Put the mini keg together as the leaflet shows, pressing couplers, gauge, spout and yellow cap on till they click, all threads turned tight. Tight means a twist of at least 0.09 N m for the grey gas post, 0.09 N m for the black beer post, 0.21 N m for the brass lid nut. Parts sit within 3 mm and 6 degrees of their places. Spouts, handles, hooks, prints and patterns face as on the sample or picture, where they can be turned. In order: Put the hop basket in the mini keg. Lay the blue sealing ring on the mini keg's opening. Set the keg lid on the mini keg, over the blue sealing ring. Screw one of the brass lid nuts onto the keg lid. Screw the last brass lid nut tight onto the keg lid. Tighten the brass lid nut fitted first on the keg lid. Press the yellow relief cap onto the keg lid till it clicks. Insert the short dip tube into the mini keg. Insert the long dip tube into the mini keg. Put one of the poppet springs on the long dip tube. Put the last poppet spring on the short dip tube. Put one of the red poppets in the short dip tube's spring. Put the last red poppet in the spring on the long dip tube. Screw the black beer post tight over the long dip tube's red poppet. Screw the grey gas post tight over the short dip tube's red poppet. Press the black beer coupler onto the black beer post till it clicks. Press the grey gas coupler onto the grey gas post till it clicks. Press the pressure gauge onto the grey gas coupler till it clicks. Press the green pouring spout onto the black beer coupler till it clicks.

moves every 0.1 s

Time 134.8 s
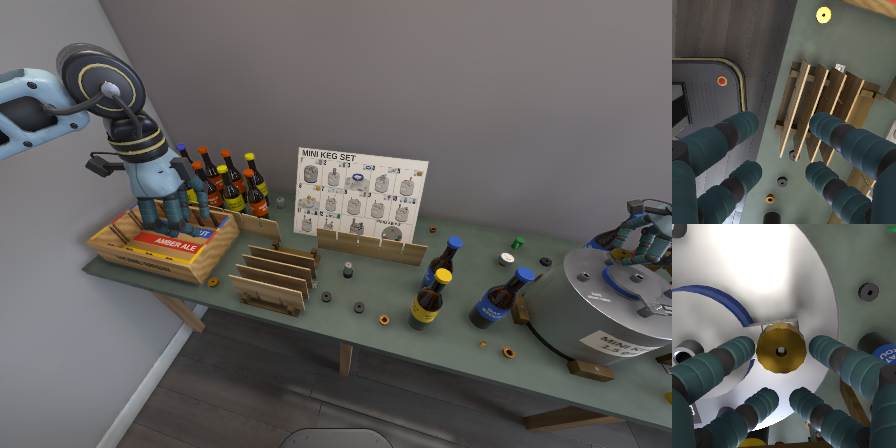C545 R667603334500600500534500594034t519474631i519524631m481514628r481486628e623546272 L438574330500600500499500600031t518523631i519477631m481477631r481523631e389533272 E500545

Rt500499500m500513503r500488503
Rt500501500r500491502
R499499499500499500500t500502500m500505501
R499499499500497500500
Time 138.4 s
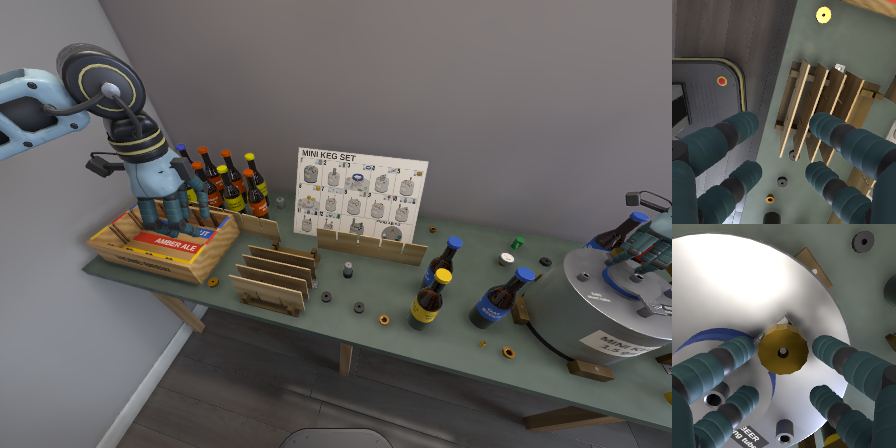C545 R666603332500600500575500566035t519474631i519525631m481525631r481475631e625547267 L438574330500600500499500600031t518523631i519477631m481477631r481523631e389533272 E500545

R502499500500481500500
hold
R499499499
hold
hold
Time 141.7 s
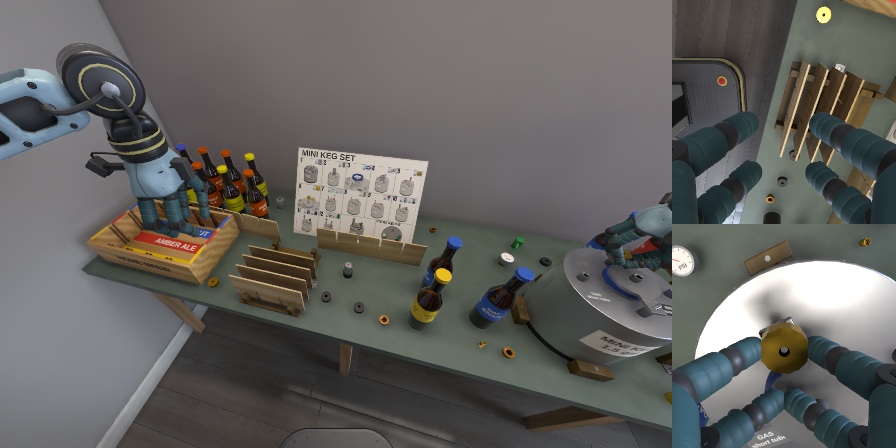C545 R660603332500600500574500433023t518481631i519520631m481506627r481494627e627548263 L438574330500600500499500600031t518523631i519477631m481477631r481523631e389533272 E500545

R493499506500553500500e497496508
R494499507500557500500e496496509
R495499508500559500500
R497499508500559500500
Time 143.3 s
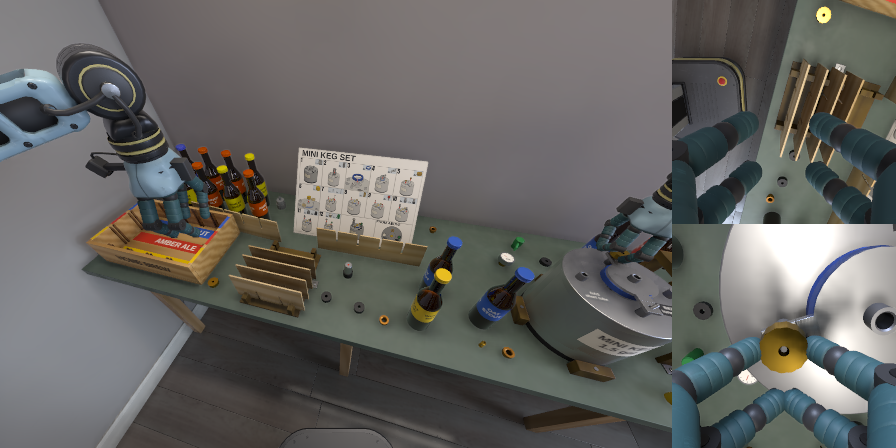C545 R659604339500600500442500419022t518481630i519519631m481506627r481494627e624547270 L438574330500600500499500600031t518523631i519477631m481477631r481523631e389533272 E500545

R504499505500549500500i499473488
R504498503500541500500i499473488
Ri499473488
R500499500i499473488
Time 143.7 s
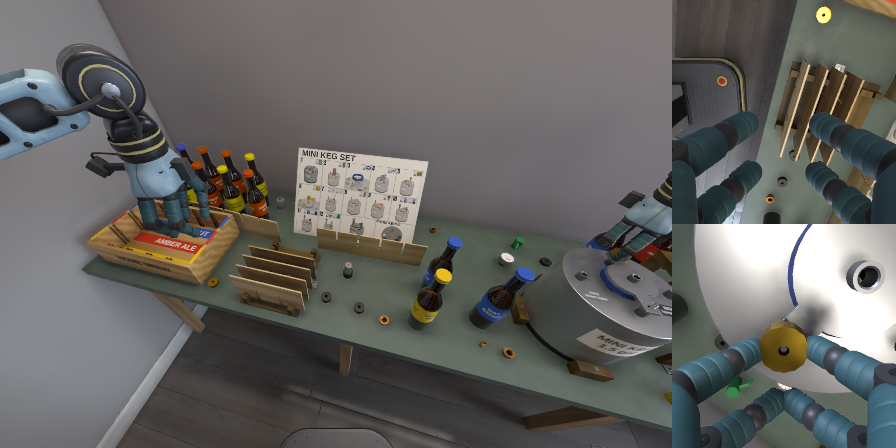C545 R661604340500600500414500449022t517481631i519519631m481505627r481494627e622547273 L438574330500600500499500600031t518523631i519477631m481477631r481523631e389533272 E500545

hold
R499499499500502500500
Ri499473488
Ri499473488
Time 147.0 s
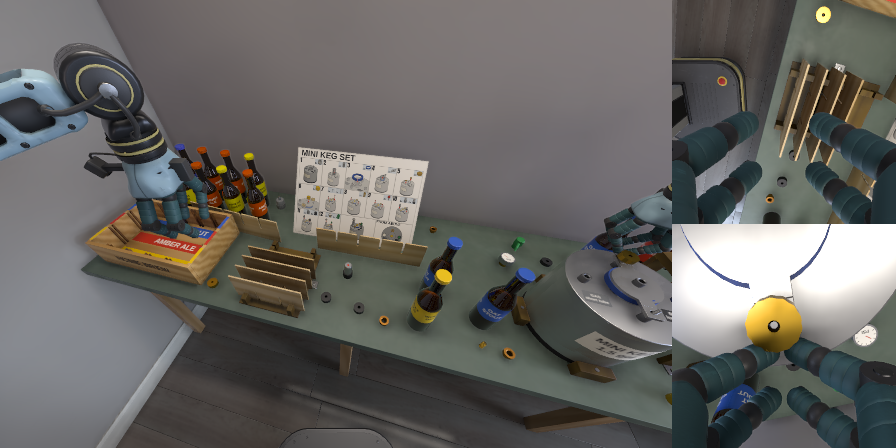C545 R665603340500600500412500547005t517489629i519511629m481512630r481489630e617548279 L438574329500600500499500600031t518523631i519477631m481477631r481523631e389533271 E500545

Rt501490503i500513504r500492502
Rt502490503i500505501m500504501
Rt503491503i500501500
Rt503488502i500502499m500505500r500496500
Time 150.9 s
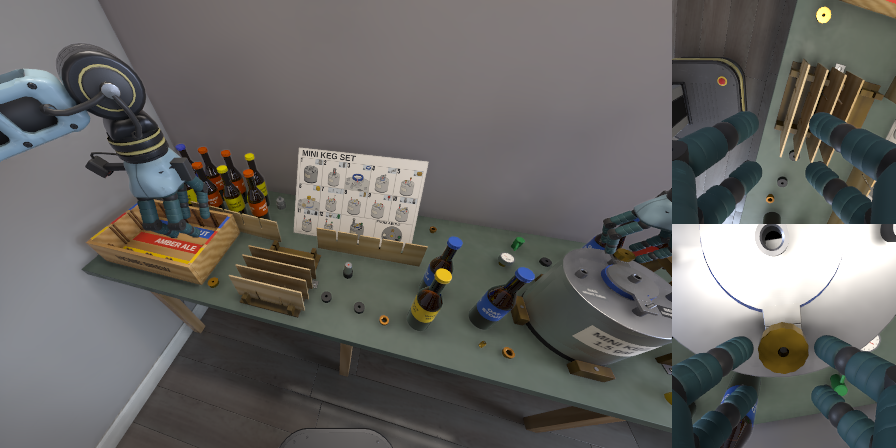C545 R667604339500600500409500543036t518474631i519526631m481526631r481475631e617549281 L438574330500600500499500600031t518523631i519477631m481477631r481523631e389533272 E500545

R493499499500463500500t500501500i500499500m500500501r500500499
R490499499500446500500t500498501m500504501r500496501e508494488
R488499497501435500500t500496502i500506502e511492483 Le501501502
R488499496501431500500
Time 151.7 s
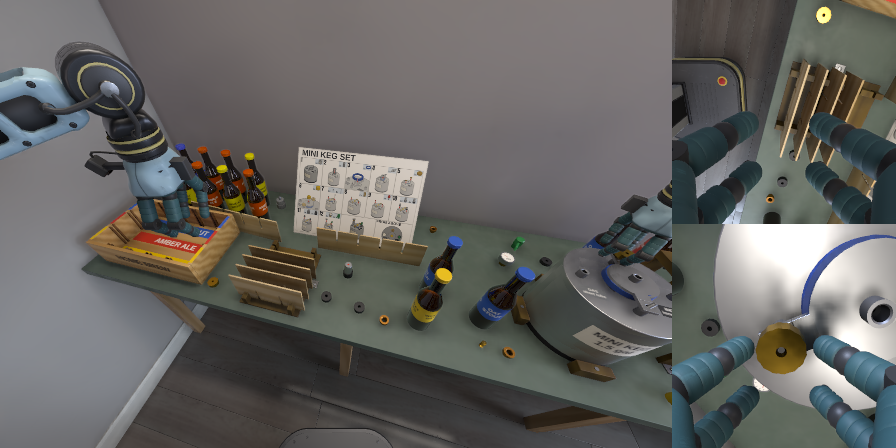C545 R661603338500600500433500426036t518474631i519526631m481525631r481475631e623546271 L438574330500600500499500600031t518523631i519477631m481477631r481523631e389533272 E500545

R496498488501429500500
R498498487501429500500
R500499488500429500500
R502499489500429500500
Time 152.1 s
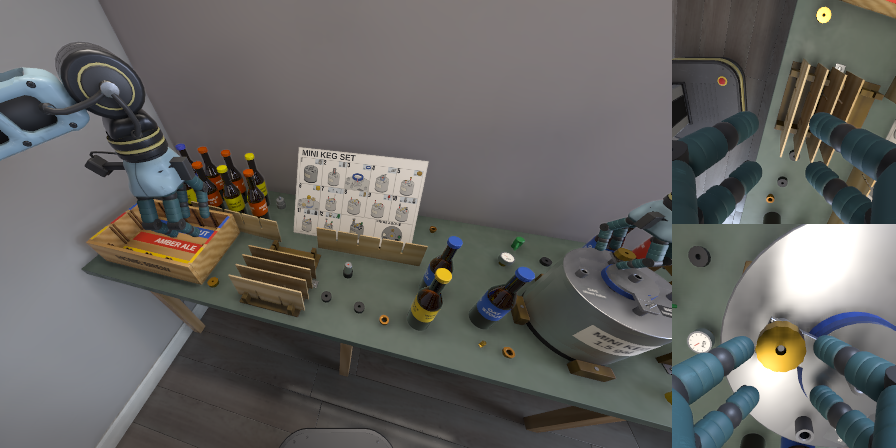C545 R660603334500600500521500402036t518474631i519526631m481525631r481475631e626547265 L438574330500600500499500600031t518523631i519477631m481477631r481523631e389533273 E500545

R504499490500428500500
R507499490500428500500
R508499492500429500500e499498498
R509499494500429500500
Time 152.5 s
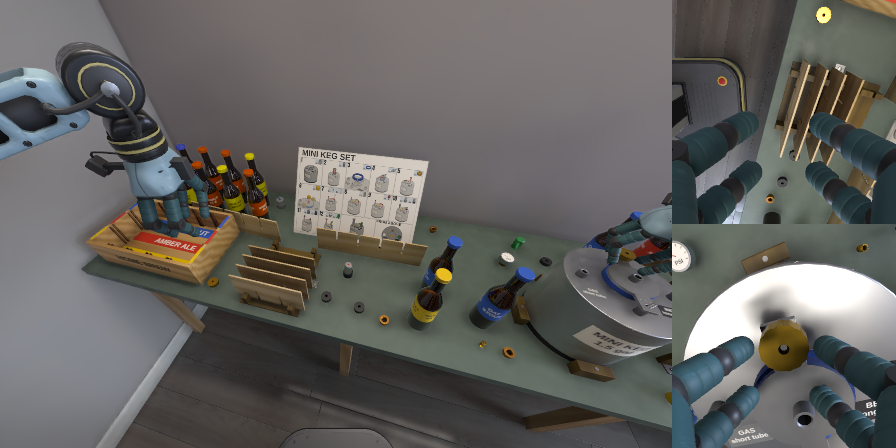C545 R662603331500600500587500451036t518474631i519526631m481525631r481475631e627548263 L438574330500600500499500600031t518523631i519477631m481477631r481523631e389533273 E500545

R510499497500429500500
R510499499500428500500
R510499501501428500500
R509499503501432500500
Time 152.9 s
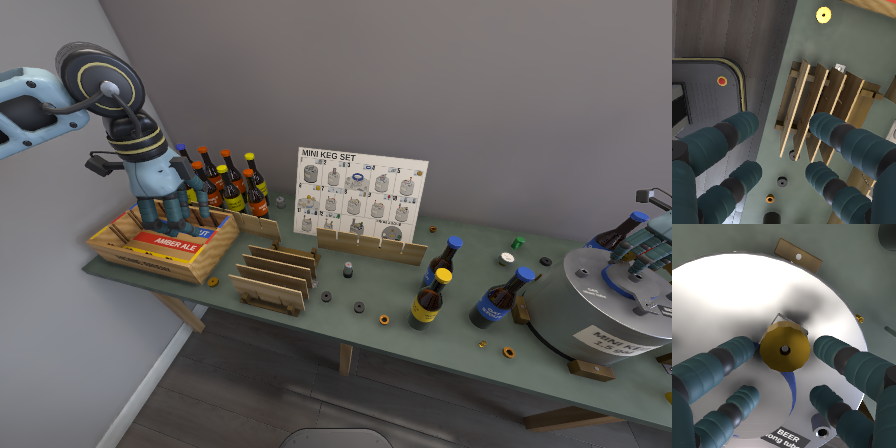C545 R666603331499600500595501532036t518474631i519526631m481525631r481475631e626547265 L438574330500600500499500600031t518523631i519477631m481477631r481523631e389533272 E500545

R506499502501450500500
R502499501500471499500
R500499500
hold
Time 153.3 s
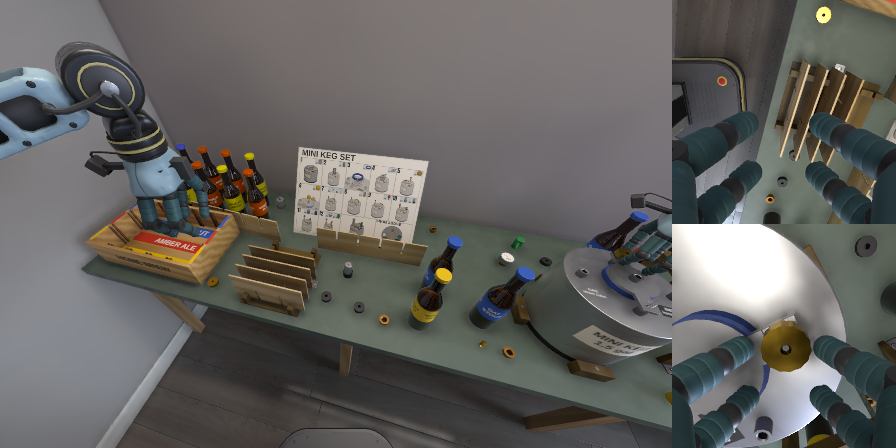C545 R668603332500600500571500570036t518474631i519526631m481525631r481475631e625548268 L438573330500600500499500600031t518523631i519477631m481477631r481523631e389533272 E500545

R499499499500499500500
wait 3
R499499499
R499499500t500506500i500495500m500495500r500506500
Rt500512500i500489500m500489500r500511500
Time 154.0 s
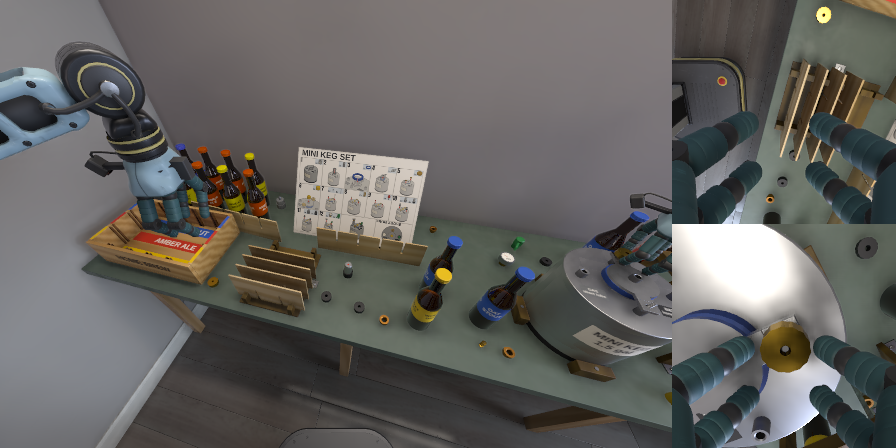C545 R668603332500600500571500571034t518475631i519525631m481524631r481476631e625548268 L438573330500600500499500600031t518523631i519477631m481477631r481523631e389533273 E500545

Rt500508500i500491500m500492500r500505500
Rt500503499i500495499m500495499r500505499
Rt500506497i500490496m500492497r500509496
Rt500510496i500484494m500488495r500514494
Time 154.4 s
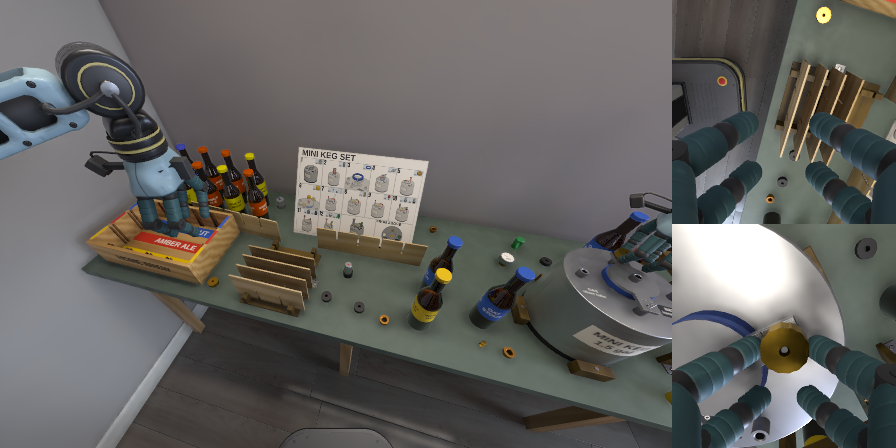C545 R668603332500600500571500571025t518480631i519521631m481516630r481483631e625548269 L438573330500600500499500600031t518523631i519477631m481477631r481523631e389533273 E500545

Rt500510496
R499499499500503500500t500512496i500483494m500492497r500509497
R499499498500507500500r500505499
R498499498500513500500r500504499
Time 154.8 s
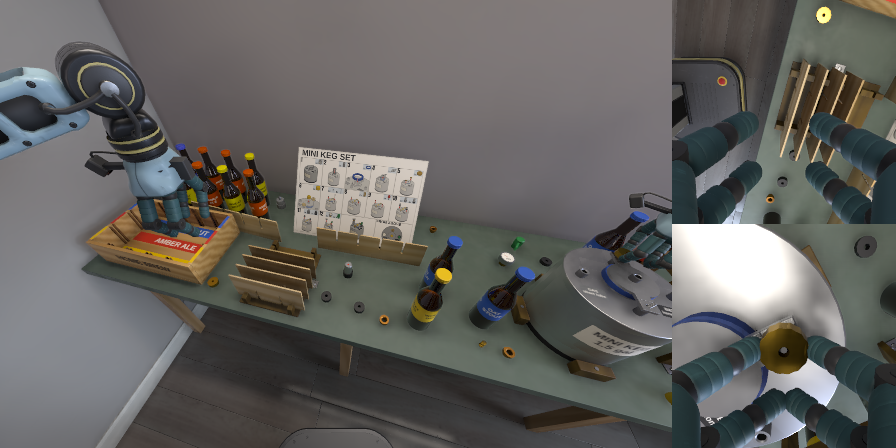C545 R668603332500600500573500568023t518481631i519520631m481507627r481494627e625548269 L439573330500600500499500600031t518523631i519477631m481477631r481523631e389533273 E500545

R497499497500517500500
R497499498500514500500
R498499498
hold
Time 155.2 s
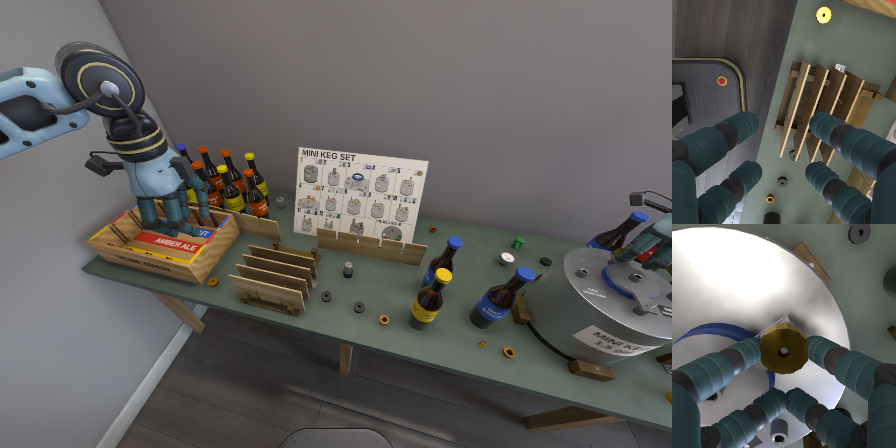C545 R667603332500600500582500557022t518481631i519519631m481507627r481495627e625548268 L438573330500600500499500600031t518523631i519477631m481477631r481523631e389533273 E500545

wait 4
R499498500
hold
hold
hold
R497499498501518500500t501514495i499481493m500493497r500506497
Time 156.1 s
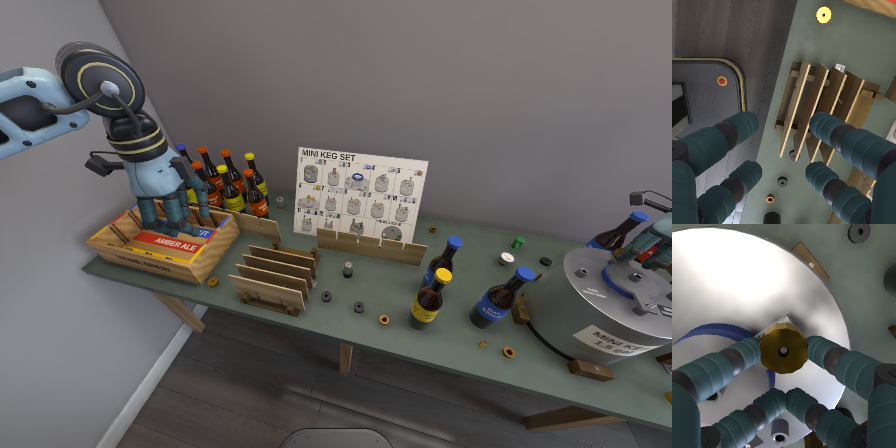C545 R667603332500600500583501556022t518481631i519519631m481507627r481495627e625548268 L438573330500600500499500600031t518523631i519477631m481477631r481523631e389533273 E500545

R494499497501535500500t501517494i499476490m500489495r500510495
R492499497500547500500t501517493i499476489m500488494r500511494
R492499497500548500500i499475489e503497494
R494499498500536500500i499475489
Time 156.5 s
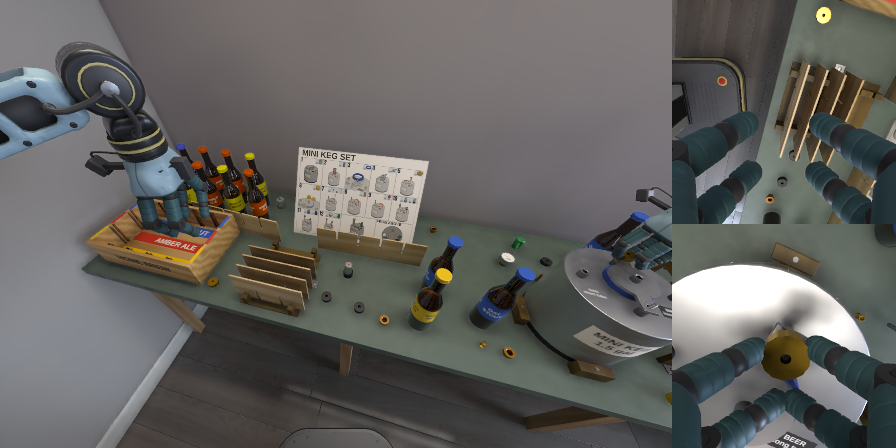C545 R665604331500600500600500509020t518483630i519520631m481506627r481495627e626548265 L438574330500600500499500600031t518523631i519477631m481477631r481523631e389533272 E500545

hold
hold
Rt501514495i499474489
hold
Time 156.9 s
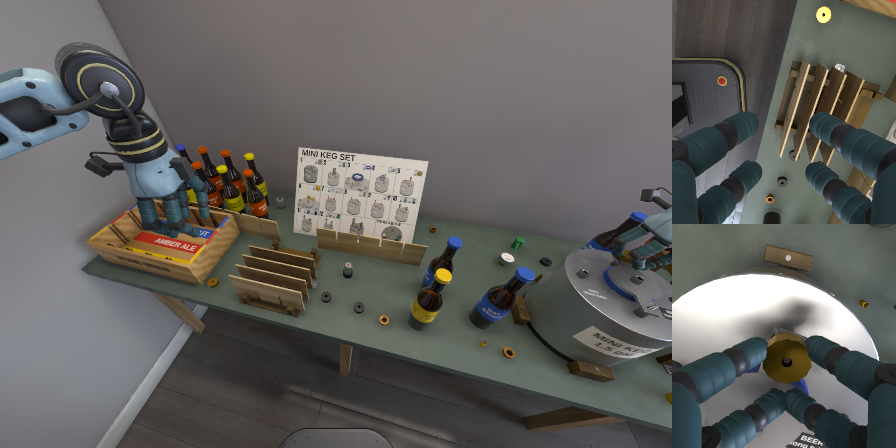C545 R665604331500600501600500499020t518484630i519520631m481506627r481495627e626547264 L438574330500600500499500600031t518523631i519477631m481477631r481523631e389533272 E500545

hold
R496498498499515500500t500517493i499469484m500484491r500515491
R494498498499529500500i499468483m500483490r500516490
R492499498500540500500t500517493i499468484
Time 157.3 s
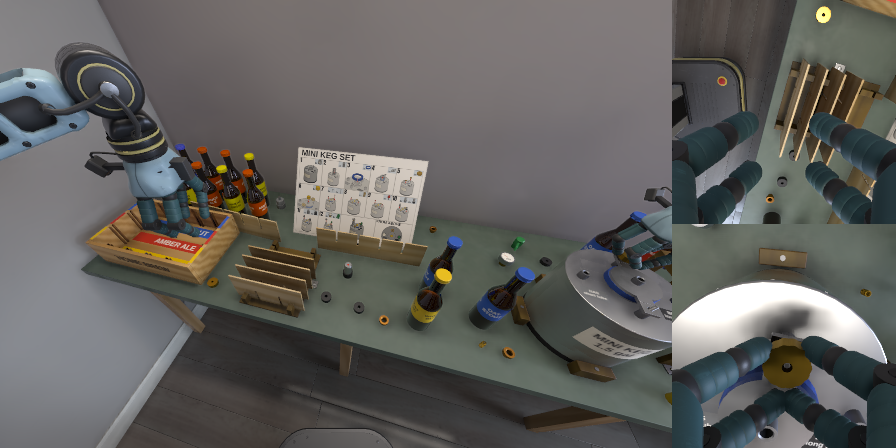C545 R664603332500600500598500479013t519487629i519515629m481506627r481495626e626547264 L438574330500600500499500600031t518523631i519477631m481477631r481523631e389533272 E500545

R492499498500541500500t500517493i499468483m500482489r500518489
R494499497500530500500i499473485
Rt500516493i499475486
Rt499513494i500480489m500481489r500519489
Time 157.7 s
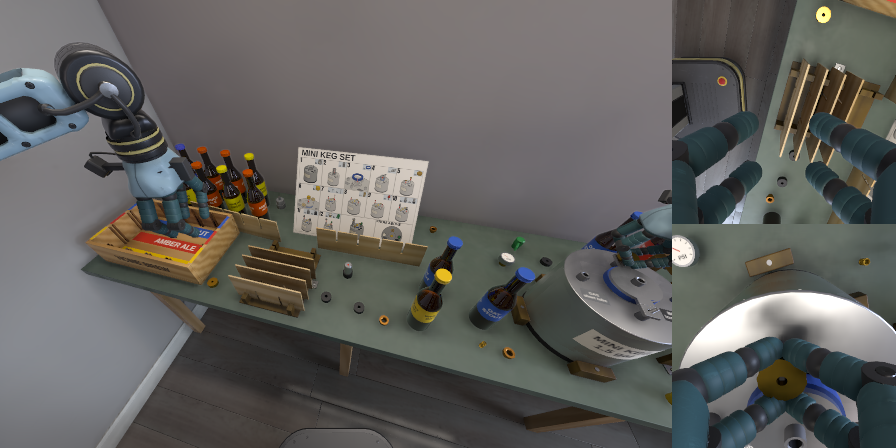C545 R662603332500600501586500449000t519492627i519506626m481506627r481495626e626547263 L438574329500600500499500600031t518523631i519477631m481477631r481523631e389533272 E500545

Rt499511496i500483492m500483491r500517491
Rt499509496i500485493m500484492r500515492
Rt499508497i500486494m500486493r500513494
R497500495t499506498i500488495m500488495r500510496
Rt499501500i500496499m500496499r500502499
Rt499494502i500506502m500506502r500492503
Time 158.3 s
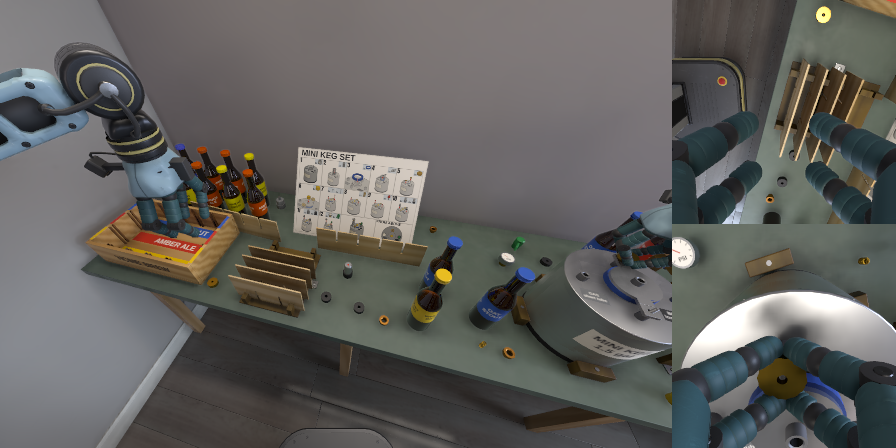C545 R662603332500600501586500449000t519492629i519507628m481507628r481495627e627547263 L438574330500600500499500600031t518523631i519477631m481477631r481523631e389533272 E500545

Rt499491503i500510503m500510503r500488504
Rt499491502i500510503r500489503
Rt499493502i500510503
Ri500510503m500504501
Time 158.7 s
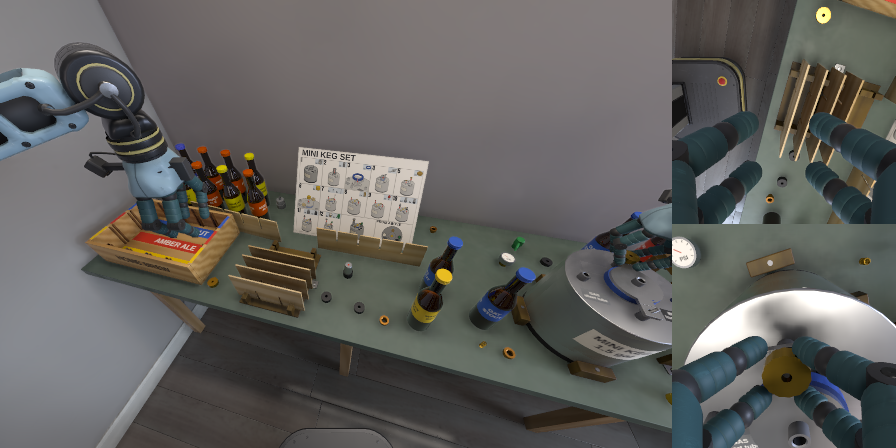C545 R662603332500600501586500449017t518482631i519515630m481515631r481483631e627547263 L438574329500600500499500600031t518523631i519477631m481477631r481523631e389533272 E500545

Rt501500500i500510503m500504501r500499500
Rt500498499i500509501m500506500r500496500
Rt500499499i500504500m500504500
Ri500499499
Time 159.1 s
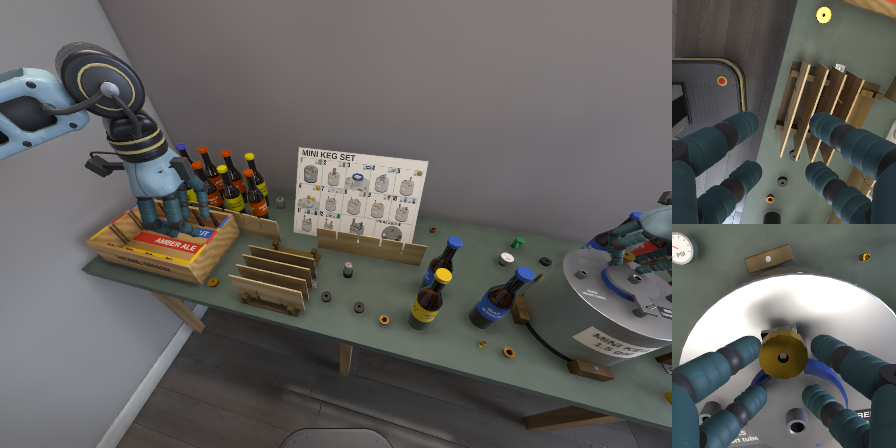C545 R662603332500600500586500449029t519479631i519524632m481520631r481481631e627547263 L438574330500600500499500600031t518523631i519477631m481477631r481523631e389533272 E500545

hold
Rt500496499i500500499m500504500r500496500
Rt500497500
hold
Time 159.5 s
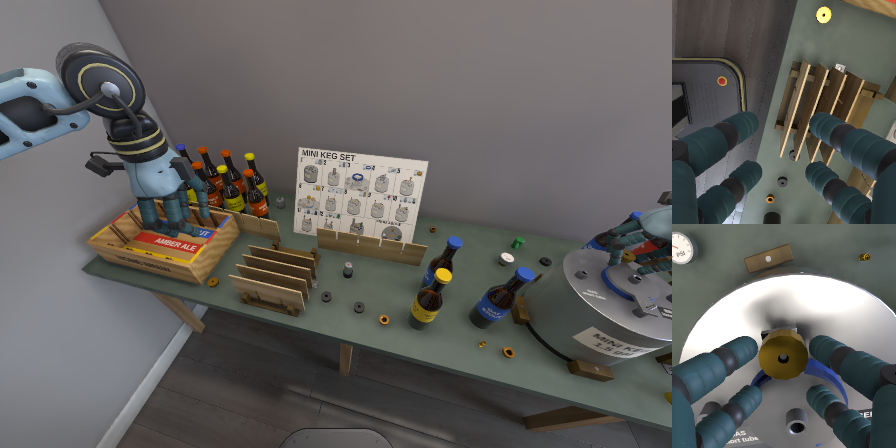C545 R662603332500600500586500449032t519476631i519524631m481524631r481476631e627547263 L438574330500600500499500600031t518523631i519477631m481477631r481523631e389533273 E500545

hold
Rt500496500i500504500m500504500r500496500
hold
hold
hold
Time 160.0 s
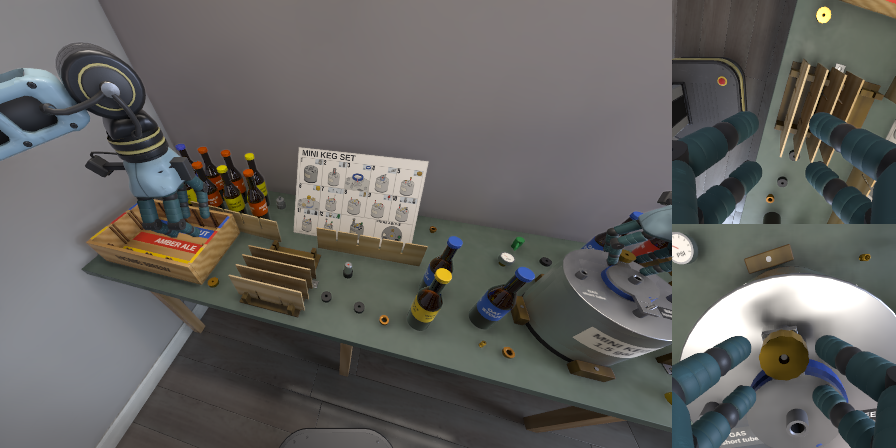C545 R662604332500600500586500449039t519472631i519527631m481527631r481473631e627547263 L438574330500600500499500600031t518523631i519477631m481477631r481523631e389533272 E500545

Rt500496500i500504500m500504500r500496500
Ri500504500m500504500r500496500
hold
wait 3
R498499497
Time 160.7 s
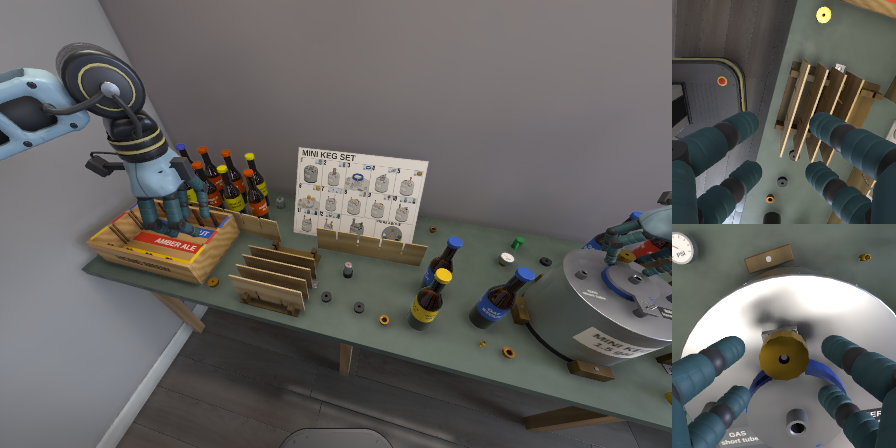C545 R662604332500600500586500449046t519468631i519531631m481531631r481469631e627547263 L438574330500600500499500600031t518523631i519477631m481477631r481523631e389533272 E500545

R497499495t500505500i500495500m500495500r500505500
R497499495500498500500
R499499496500495500500t500505500i500495500m500495500r500505500
R501499498500489500500i500495499m500495499r500505499
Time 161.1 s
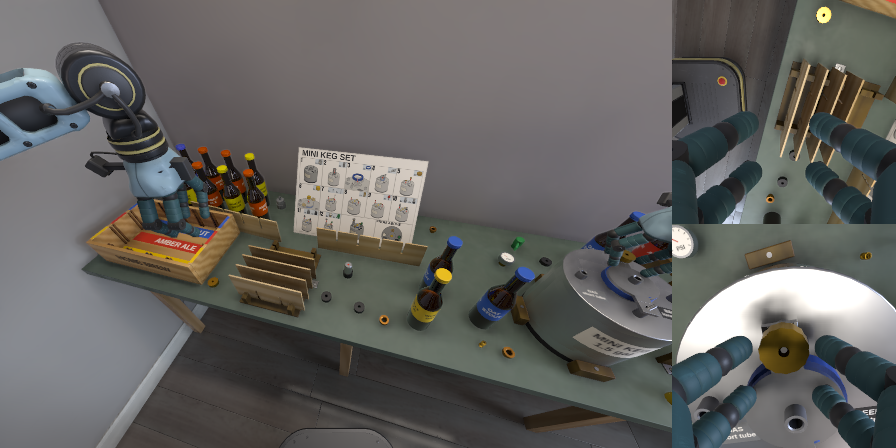C545 R662604331500600500588500452037t519474631i519526631m481526631r481474631e628548262 L438574330500600500499500600031t518523631i519477631m481477631r481523631e389533273 E500545

R502499498500484500500t500510498i500485496m500484496r500515496
R501499498500485500500t500501500i500500501m500499500r500501500
R500499498500489500500i500503501m500504501r500497501
R500499498500492500500t500496501i500506502m500507502
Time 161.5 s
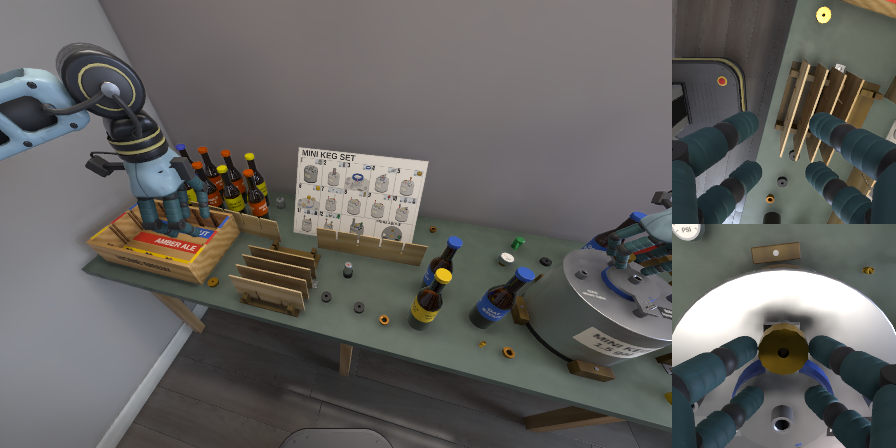C545 R663604330500600500594500467032t519476631i519524631m481523631r481477631e627548262 L438574330500600500499500600031t518523631i519477631m481477631r481523631e389533273 E500545

R500499498500494500500i500503501r500496501
R500499499500496500500t500499500i500501500
hold
hold
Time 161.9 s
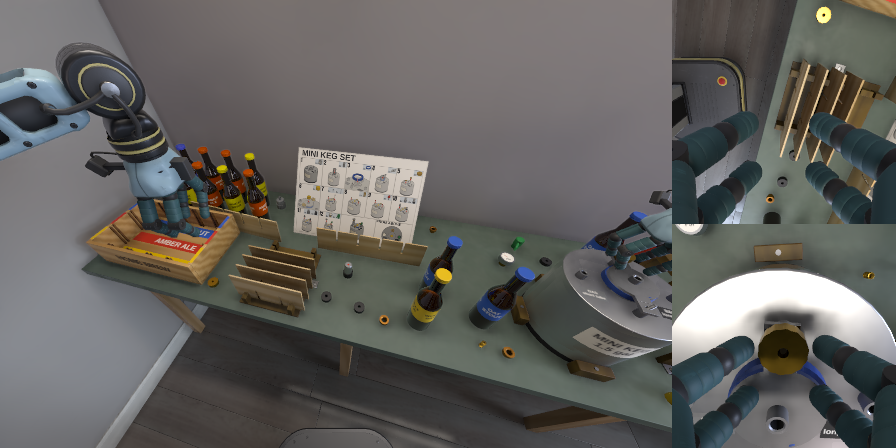C545 R663604330500600500596500471035t519474631i519525631m481525631r481475631e627548262 L438574330500600500499500600031t518523631i519477631m481477631r481523631e389533272 E500545

hold
R499498498
Rt500506500i500494500m500494500r500506500
Rt500503500i500498500m500497500r500502500
Rt500505499i500492498m500492498r500508498
Rt500505500i500495500m500494500r500505500
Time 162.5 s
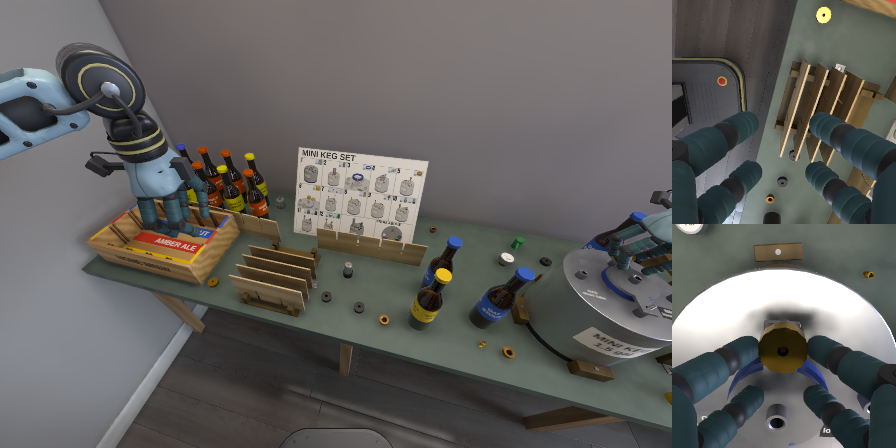C545 R663603330500600500596500471026t519478631i519521631m481519631r481480630e627548262 L438574330500600500499500600031t518523631i519477631m481477631r481523631e389533273 E500545

Rt500500501
Rt500499500i500501500m500496500r500503500
Rt500502499i500499499m500499500r500502500
Rt500507498i500492498m500494498r500506498
Rt500510497i500486496m500489496r500511496
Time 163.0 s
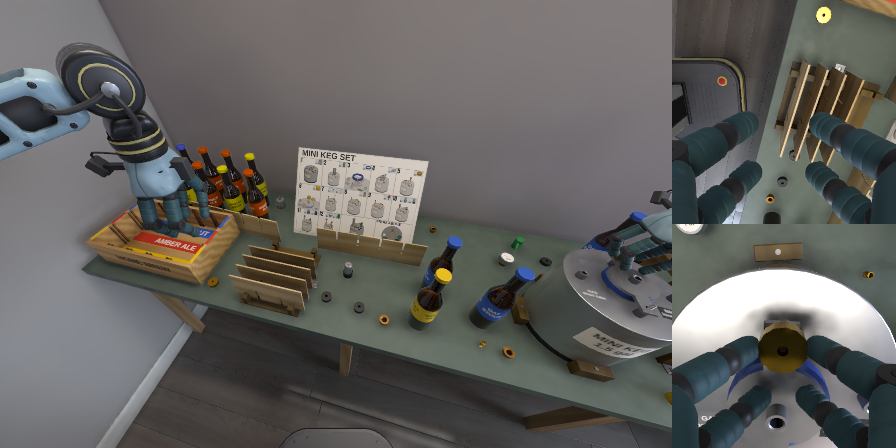C545 R663603330500600500596500471025t519479631i519520631m481515631r481484630e627548262 L438574330500600500499500600031t518523631i519477631m481477631r481523631e389533273 E500545

Rt500512496i500482494m500486494r500514494
hold
R499499499500503500500t500512496
R498499499500506500500
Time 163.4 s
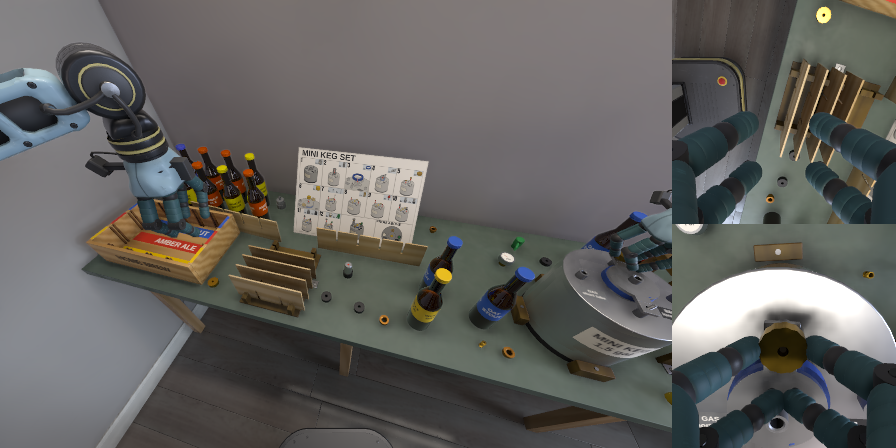C545 R663603330500600500596500471023t519480631i519519631m481506627r481493627e627548262 L438574330500600500499500600031t518523631i519477631m481477631r481523631e389533272 E500545

R497499499500513500500
R497499499500517500500
R497499499500514500500
hold
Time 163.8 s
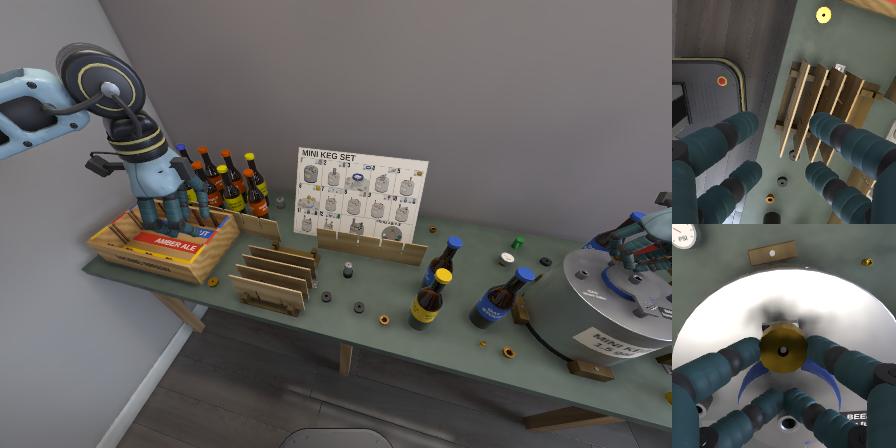C545 R662603330500600500590500456023t518480631i519519631m481506627r481493627e628548262 L438574330500600500499500600031t518523631i519477631m481477631r481523631e389533272 E500545

hold
hold
hold
R497499500500515500500t501517494i500474488m500487493r500512494
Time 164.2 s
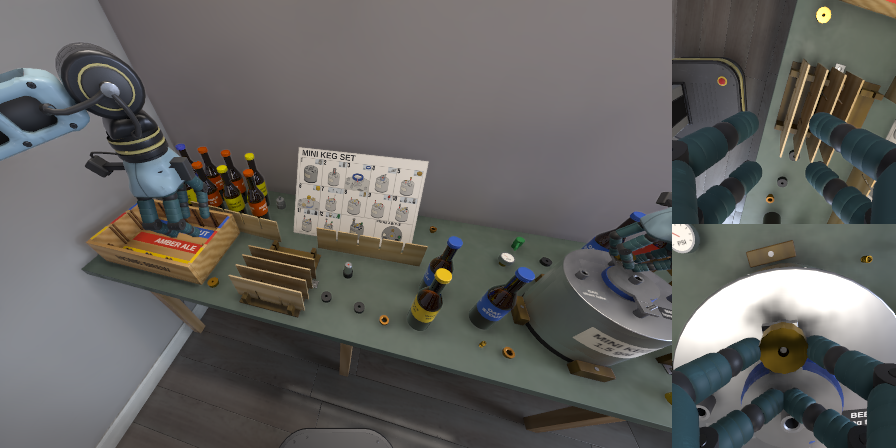C545 R662603330500600500589500455024t518480631i519520631m481506627r481493627e628548262 L438574330500600500499500600031t518523631i519477631m481477631r481523631e389533272 E500545

R495499501500529500500t501522491i500467483m500481489r500518490
R494499502500539500500
R494499501500540500500i499467483m500482489r500518489e499497504
R494499500500529500500i499468483e498495502
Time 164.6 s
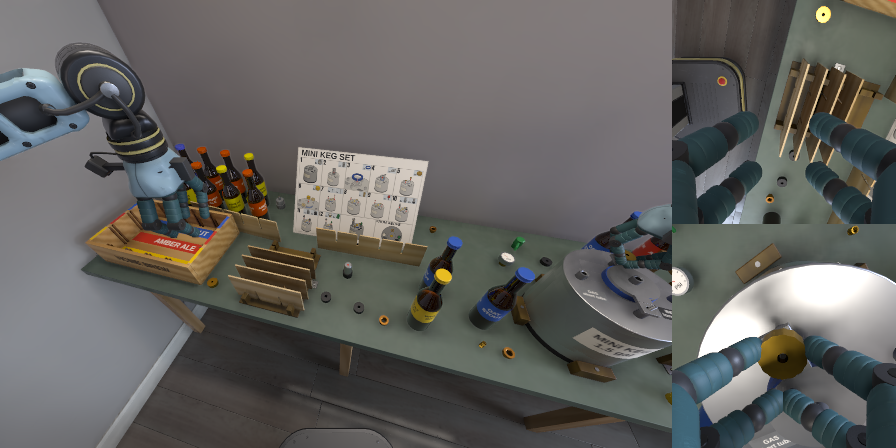C545 R661604331500600500563500423021t518481630i519518631m481504627r481494627e627548262 L438574330500600500499500600031t518523631i519477631m481477631r481523631e389533272 E500545

Re499498503
hold
hold
hold
hold
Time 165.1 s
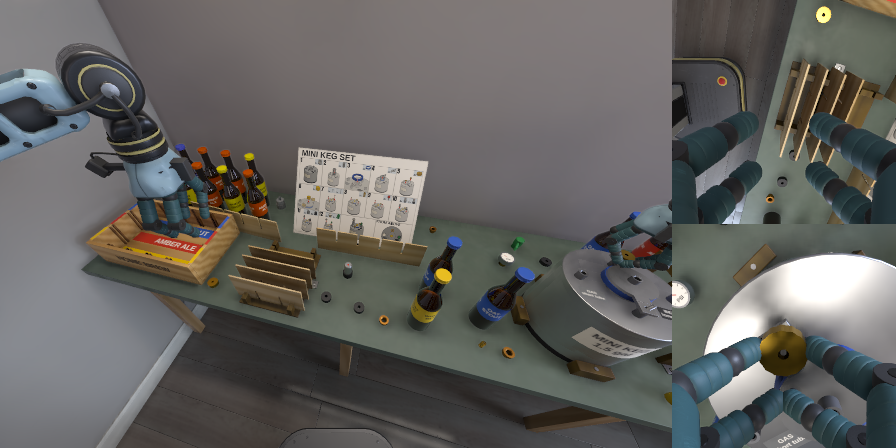C545 R660604332500600500557500418021t518481630i519518631m481504627r481494627e627547262 L438574330500600500499500600031t518523631i519477631m481477631r481523631e389533272 E500545

hold
R497498501500518500500
R496498503500535500500
R496498505500547500500
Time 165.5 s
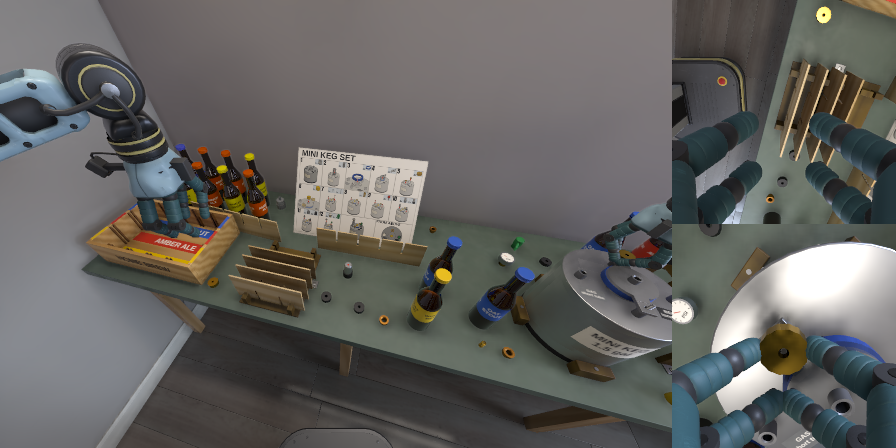C545 R660604333500600500536500407022t517481630i519519631m481504627r481494627e627547263 L438574330500600500499500600031t518523631i519477631m481477631r481523631e389533272 E500545

R497499506500548500500
R498499505500536500500
Ri499467483
Ri498469483
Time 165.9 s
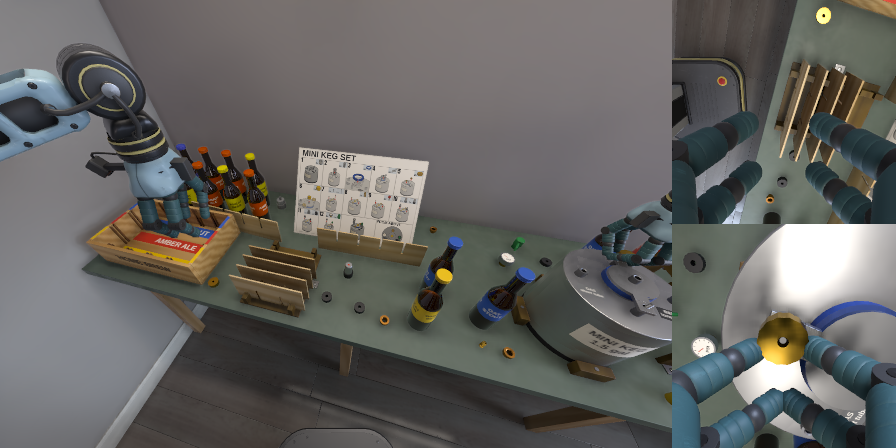C545 R659604334500600500500500400020t518482630i519518631m481504627r481494627e626547265 L439574330500600500499500600031t518523631i519477631m481477631r481523631e390533272 E500545

Ri498469483
Ri498469483
Ri498469483
Ri498469483
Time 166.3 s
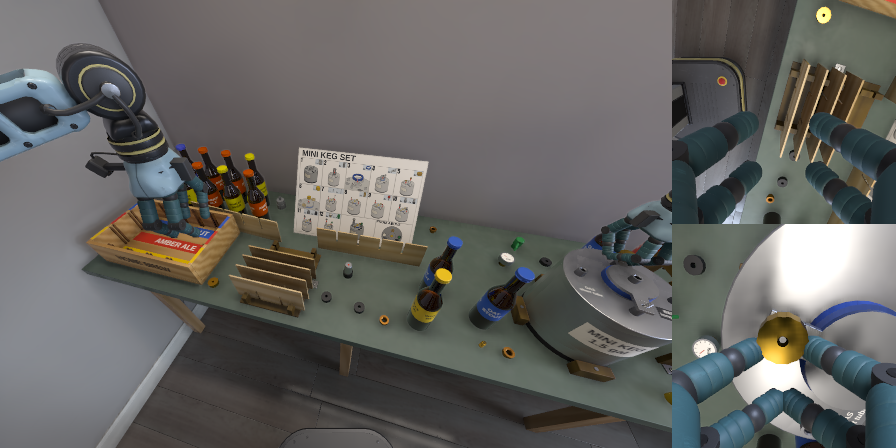C545 R660604335500600500499500400020t518482630i519517631m481504627r481494627e626547266 L439574330500600500499500600031t518523631i519477631m481477631r481523631e389533272 E500545

R500499501501510500500i498469483
R500499503500526500500i498469483
R501499505500540500500i498469483
R502499506500548500500i498469483e493495513
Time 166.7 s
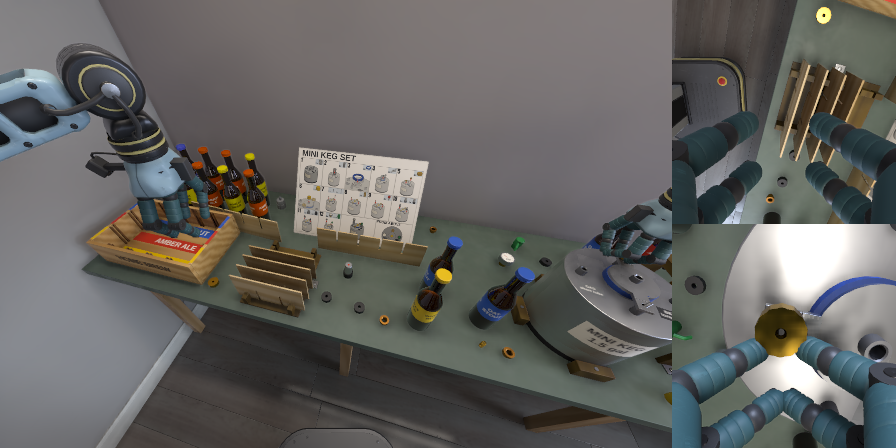C545 R660604336499600500469500405008t518486629i519511628m481504627r481494627e626547267 L439574330500600500499500600031t518523631i519477631m481477631r481523631e389533272 E500545

R503499504500542499500t501519492i498471485m500481489r500519489e495497511
R504499501500527499500t501516493i498477487m500480488r500520488e496498507
Rt500513495i500483491r500521489
Rt500510496i500489494m500482490r500519490
